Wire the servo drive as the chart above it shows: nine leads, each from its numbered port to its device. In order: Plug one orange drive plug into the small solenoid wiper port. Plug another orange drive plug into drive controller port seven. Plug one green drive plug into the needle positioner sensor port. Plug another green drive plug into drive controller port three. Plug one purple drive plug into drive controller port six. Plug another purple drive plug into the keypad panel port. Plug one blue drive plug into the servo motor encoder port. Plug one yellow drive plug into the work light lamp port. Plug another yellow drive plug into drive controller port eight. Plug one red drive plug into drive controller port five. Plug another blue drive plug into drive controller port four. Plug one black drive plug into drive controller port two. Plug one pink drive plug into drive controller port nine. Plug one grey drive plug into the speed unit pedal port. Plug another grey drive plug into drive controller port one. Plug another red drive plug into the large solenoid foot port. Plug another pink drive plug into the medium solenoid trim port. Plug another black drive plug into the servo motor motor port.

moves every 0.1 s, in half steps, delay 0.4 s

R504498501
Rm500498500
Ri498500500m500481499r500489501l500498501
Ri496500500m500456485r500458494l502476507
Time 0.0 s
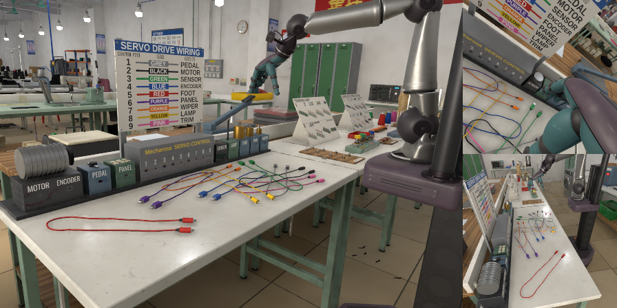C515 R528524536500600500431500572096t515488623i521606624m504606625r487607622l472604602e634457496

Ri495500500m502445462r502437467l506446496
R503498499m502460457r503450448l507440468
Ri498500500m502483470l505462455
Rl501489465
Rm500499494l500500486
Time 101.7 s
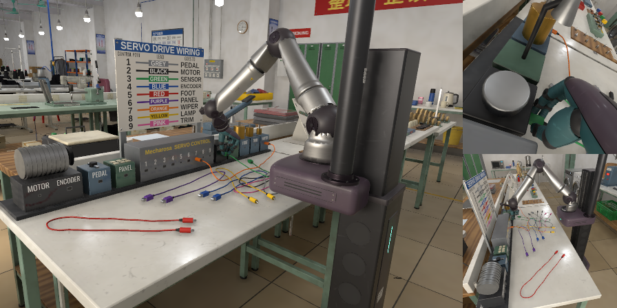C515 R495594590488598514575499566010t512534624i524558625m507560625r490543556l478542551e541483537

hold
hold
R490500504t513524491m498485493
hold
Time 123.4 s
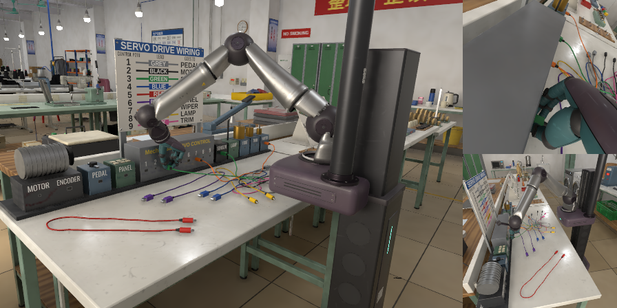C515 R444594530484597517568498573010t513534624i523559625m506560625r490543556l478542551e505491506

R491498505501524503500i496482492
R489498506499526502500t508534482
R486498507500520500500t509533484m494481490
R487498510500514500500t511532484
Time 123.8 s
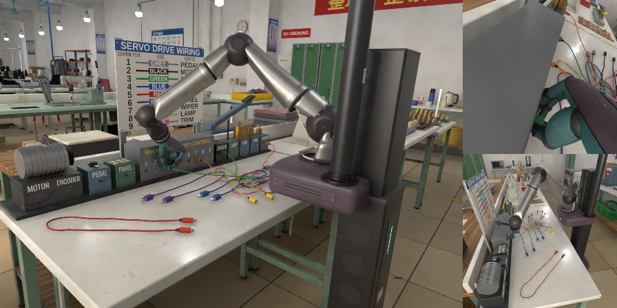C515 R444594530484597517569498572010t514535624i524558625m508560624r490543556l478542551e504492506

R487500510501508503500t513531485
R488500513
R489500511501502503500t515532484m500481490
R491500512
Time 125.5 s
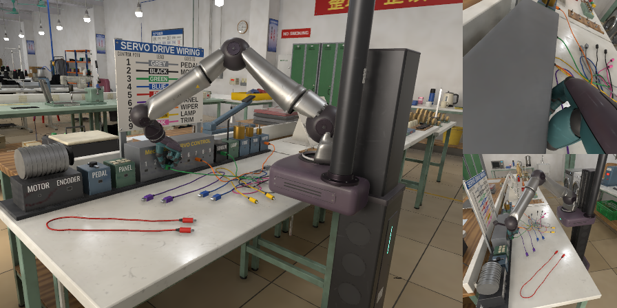C515 R442594532486597519575499566010t510534623i519558624m502560624r490543556l478542551e502495507

Rt511536481i501480491
hold
hold
R500498504
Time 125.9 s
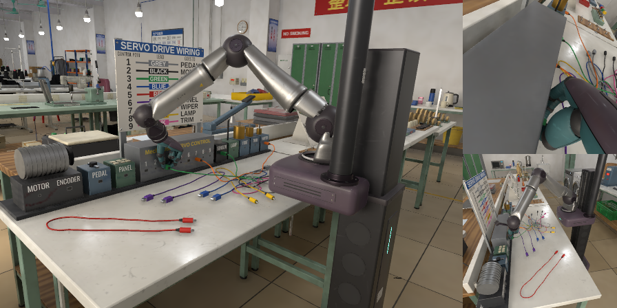C515 R442594531484597517569498572010t514534623i519559624m504559624r490543556l478542551e504493507

R499498504t505520493i500490496m500492496
Rt499500500i499500500m500499500
Rt500498500i499502500m500502500
Rt501496500i499504500m500504500
Rt502497500i500504500m500504500
hold
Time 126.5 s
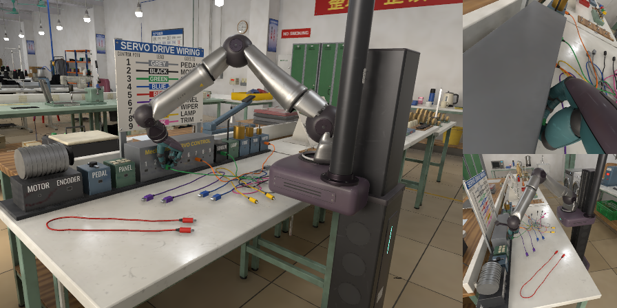C515 R442594531484597517570498572011t513534624i522559625m505559624r490543556l478542551e504493507

Ri500502500m499500500
Ri500502500m500499500
R504490500
R508474497
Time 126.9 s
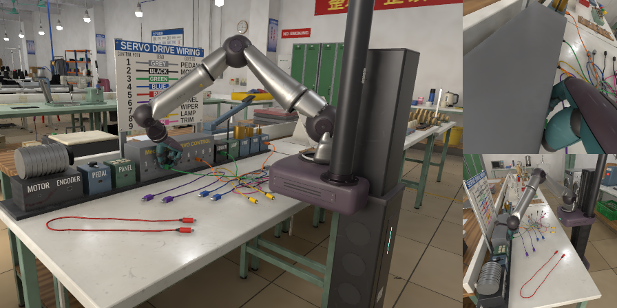C515 R442594532484597517570498572019t514529624i521563625m505563624r490543556l478542551e504493507

R518458488503498503500i500499500
R532448474505496509500t500498500i501499500m500501500r500498502l500499501
R544450466510492513500i502500500m501502500r500498506l501498505
R550456462511492515500i502501501m501503501r500500505l500499503
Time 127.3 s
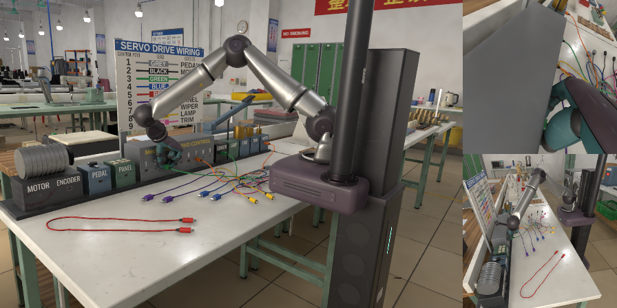C515 R442593531484597517570498572020t514529624i521565625m504563624r490543556l478542551e504492507

R541470467508492512500i502502501m501502501r500500503l501498503
R526482478r500500502l500499504
Rm501501500r500500502
Rt501500501r500500502
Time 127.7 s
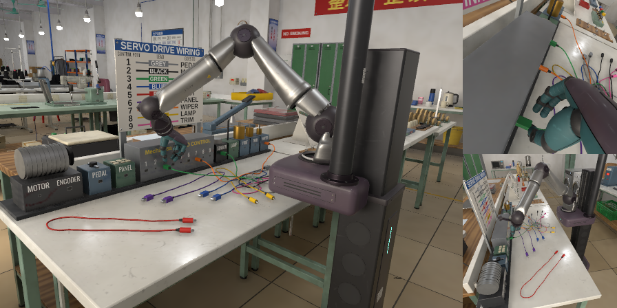C515 R447586528479596520568499574022t514527624i522565625m505564624r490541560l479540554e509486505

Rr500500502l501500502
Rr500500502
R501500503
R484514517493502491500r500499501
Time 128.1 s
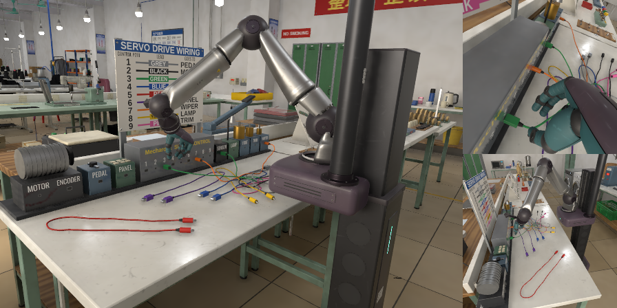C515 R450583524475594522566500575025t515527624i524566626m506566625r490541564l478539558e514480502

R468530532485502483500r500499501
R461544538482502480500
R465548533485502483500
R478544522
R489536511
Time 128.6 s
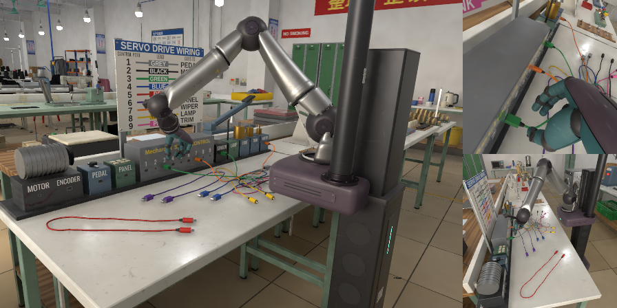C515 R448585526479596519566499575024t515527625i524566626m506566625r490540566l479539560e512483504

R498524506
hold
hold
Rt500506500i500494500m500496501
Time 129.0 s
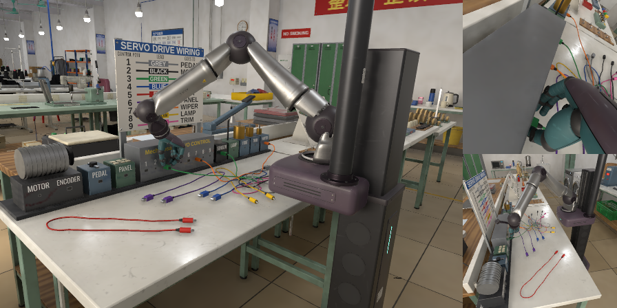C515 R443593530486598513567499574024t515527625i524566626m506566625r490540566l479539560e505491508

hold
Rt500506500i500494500m500495500
Rt500505500i500495500m500494500
Rt501513496i499494498m500494497r500500499l500500499
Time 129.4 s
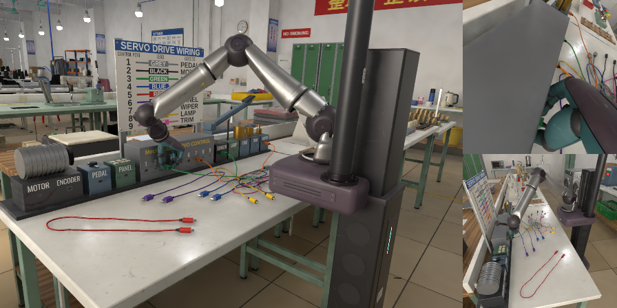C515 R443594531486598513567499574022t515528625i524565626m506566625r490540566l479539560e505492508

Rt502524490i498489495m499490494r500500497l500500497
Rt503524490i498489495
Rt502520492i498490496m499492496r500500497l501500497
Rt503522491i498488496m500490496r500500497l501501497
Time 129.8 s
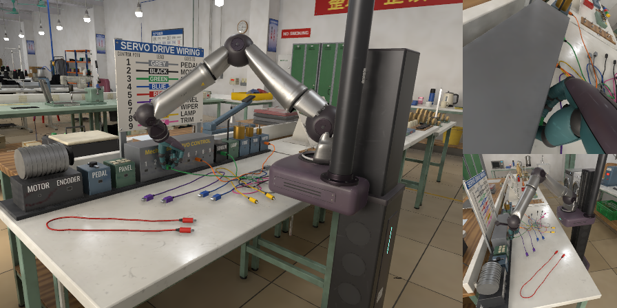C515 R443594531486598513567499574012t515533625i524560626m507560626r490540566l479539560e505492508

Rt503524490i498487495
Rt503525490m499489495r500500497l500500498
Rt503524490l500500498
Rr500501497l500500498
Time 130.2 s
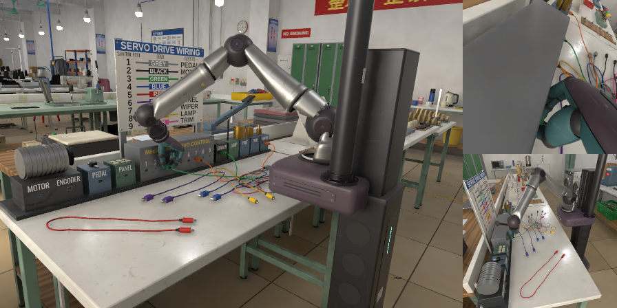C515 R443594531486598513567499574011t515534624i524560625m506560625r490540562l479539556e505492508

Rt503523490i498488495m500490495l500501498
hold
Rt503523491m500490496r499501499l500501499
Rt503524490l500501499
Rt503525489i497487495m499489495r500501499
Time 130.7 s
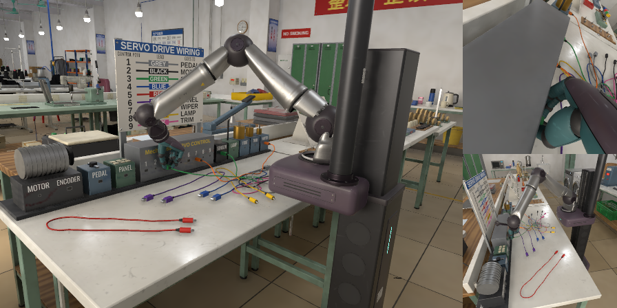C515 R443594531486598513567499574011t515534624i524559625m506560625r490540558l479540553e505492508

R502494501
hold
Rt503525490m499490495r499501499
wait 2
R500496500500514500500t505533484i497483493m498485493r500501500
R497496503500528500500t505535482i497482492m498484492
R496496505500532500500t506537482i496481492m499483492
R495496507499526502500
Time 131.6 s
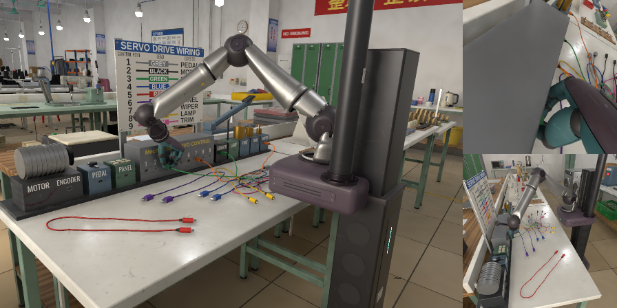C515 R443594531486598513567499574011t515534624i524559625m507560625r490542556l478542551e505492508

R493496508499518502500
R492498510t509534483m497482491
R492498510t510532484i499483493m497483491
R491498512t512531485
